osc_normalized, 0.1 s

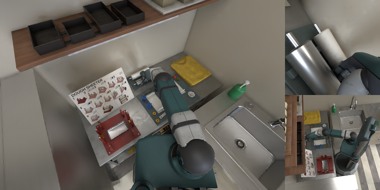R 771 156 41, 15 -24 -96, 84 54 -1, 43, tips 15 19 124, 21 76 125, 4 77 125. Base. Camera 10 174 971, 53 1 -85, 1 -100 0

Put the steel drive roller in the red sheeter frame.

[0.001, -0.001, 0.045, 0.000, 0.000, 0.000, 0.42, 0.000, 0.000, 0.000, 0.000, 0.000, 0.000, 0.000, 0.000, 0.000, 0.000, 0.000, 0.000]
